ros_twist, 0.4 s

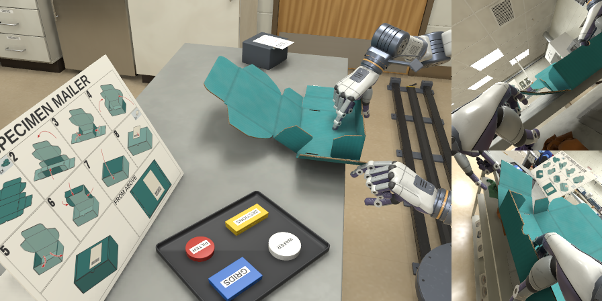R 523 -1 792, 3 3 -100, 65 76 4, 73, tips 14 -16 120, 15 100 125, 6 44 75, -10 40 66, -21 39 60. L 481 274 794, 81 -18 -56, -55 12 -83, 36, tips 15 -11 125, 15 -81 125, 6 -43 74, -10 -40 66, -21 -39 60. Base. Camera 564 1031 1374, 23 -79 -57, -96 -28 0

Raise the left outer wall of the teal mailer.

right_twist: {linear: {x: 0.001, y: -0.002, z: 0.000}, angular: {x: -0.01, y: -0.01, z: 0.00}}
right_gripper: {position: 0.058}
right_thumb: {thumb_x: 0.000, thumb_y: 0.000, thumb_z: 0.000}
right_index: {index_x: 0.000, index_y: 0.000, index_z: 0.000}
right_middle: {middle_x: 0.000, middle_y: 0.000, middle_z: 0.000}
right_ring: {ring_x: 0.000, ring_y: 0.000, ring_z: 0.000}
right_little: {little_x: 0.000, little_y: 0.000, little_z: 0.000}
left_twist: {linear: {x: -0.001, y: -0.065, z: 0.100}, angular: {x: 0.15, y: 0.59, z: -0.35}}
left_gripper: {position: 0.037}
left_thumb: {thumb_x: 0.000, thumb_y: 0.000, thumb_z: 0.000}
left_index: {index_x: 0.000, index_y: -0.003, index_z: 0.001}
left_middle: {middle_x: 0.000, middle_y: 0.000, middle_z: 0.000}
left_ring: {ring_x: 0.000, ring_y: 0.000, ring_z: 0.000}
left_little: {little_x: 0.000, little_y: 0.000, little_z: 0.000}
cmd_vel: {linear: {x: 0.000, y: 0.000}, angular: {z: 0.000}}
